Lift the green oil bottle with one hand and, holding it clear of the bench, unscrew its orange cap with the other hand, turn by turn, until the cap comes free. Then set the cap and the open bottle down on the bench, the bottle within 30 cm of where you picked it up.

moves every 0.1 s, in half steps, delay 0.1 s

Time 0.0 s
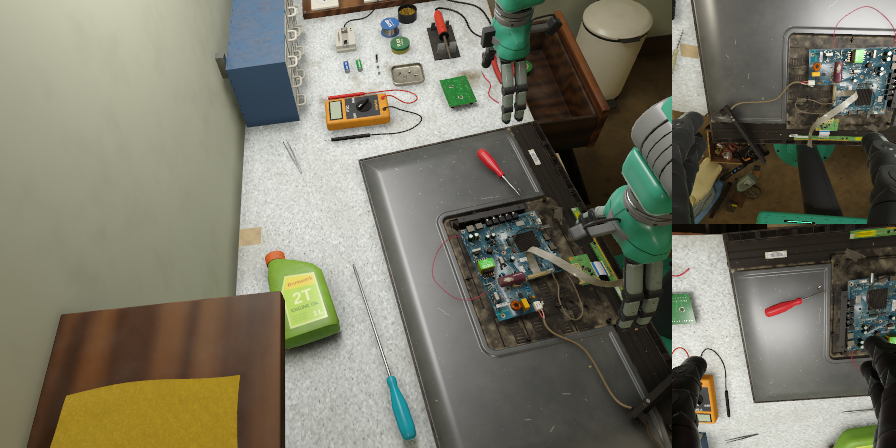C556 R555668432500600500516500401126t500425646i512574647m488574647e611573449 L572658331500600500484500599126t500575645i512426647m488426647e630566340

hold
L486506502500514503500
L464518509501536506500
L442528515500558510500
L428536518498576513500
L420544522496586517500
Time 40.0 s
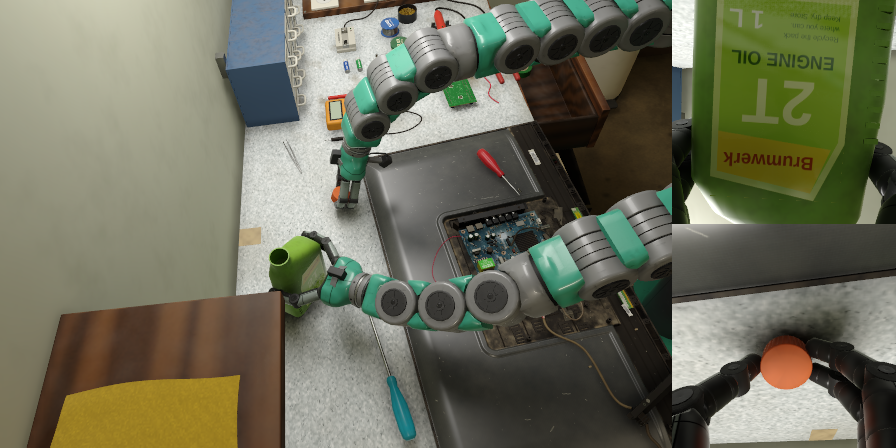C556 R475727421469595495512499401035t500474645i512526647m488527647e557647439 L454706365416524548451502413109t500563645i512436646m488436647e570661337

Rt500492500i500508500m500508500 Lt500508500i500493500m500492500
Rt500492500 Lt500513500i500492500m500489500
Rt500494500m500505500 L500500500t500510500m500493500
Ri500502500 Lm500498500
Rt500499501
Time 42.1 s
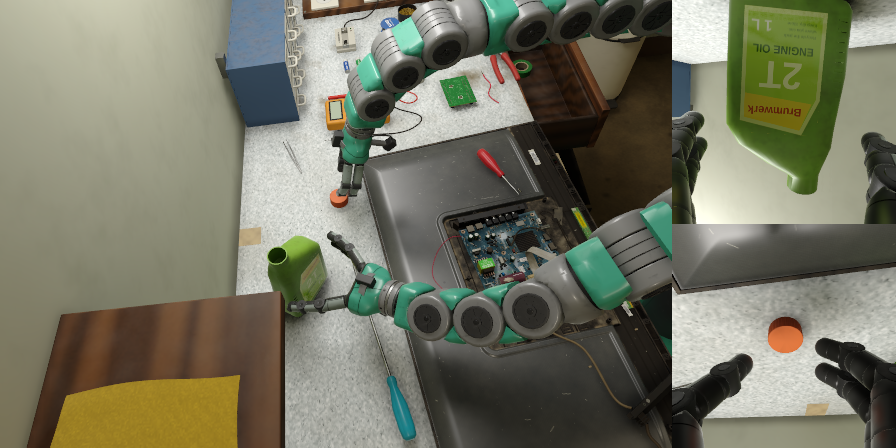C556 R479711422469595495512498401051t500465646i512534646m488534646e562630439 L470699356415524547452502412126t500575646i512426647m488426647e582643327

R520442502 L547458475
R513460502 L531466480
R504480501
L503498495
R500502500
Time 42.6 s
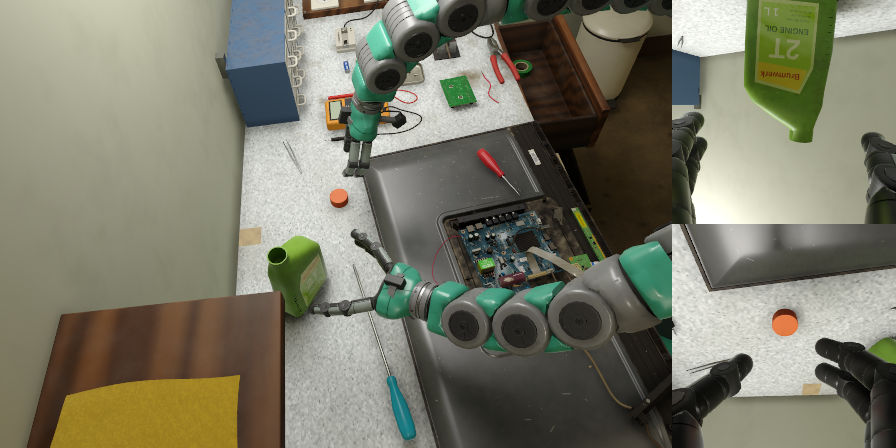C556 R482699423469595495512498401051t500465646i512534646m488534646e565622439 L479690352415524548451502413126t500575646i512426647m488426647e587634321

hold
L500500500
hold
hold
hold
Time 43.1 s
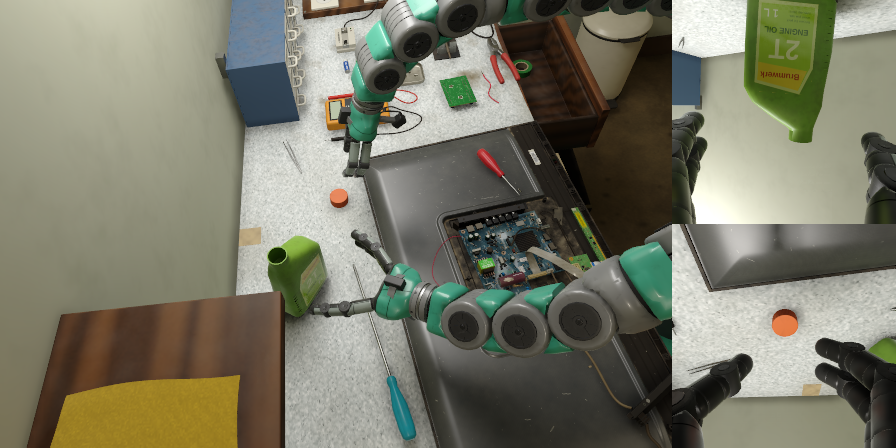C556 R483699423469595495512499401051t500465646i512534646m488534646e565622439 L479690351416524548451502413126t500575646i512426647m488426647e587634321

hold
hold
hold
hold
hold
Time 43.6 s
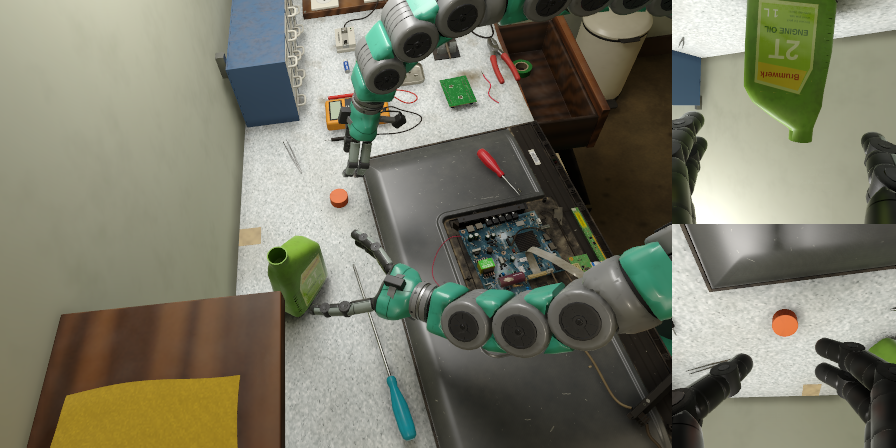C556 R483699423469595495512499401051t500465646i512534646m488534646e565622439 L479690351416524548451502413126t500575646i512426647m488426647e587634320

done
